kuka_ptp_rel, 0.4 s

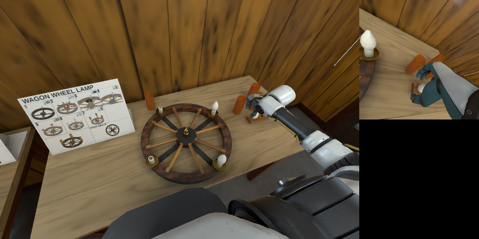R joints -7 62 95 42 -53 34, 429 -565 919, -1 1 -100, 92 -39 -2, 47, tips 15 16 124, 24 78 125, 7 78 125, -10 40 66, -22 39 60. Torso joints 407. Base. Camera 66 -32 1503, 59 -21 -78, -34 -94 0

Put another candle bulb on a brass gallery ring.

PTP_REL {A1 13.40, A2 -1.57, A3 -18.72, A4 25.01, A5 -1.92, A6 -45.96}
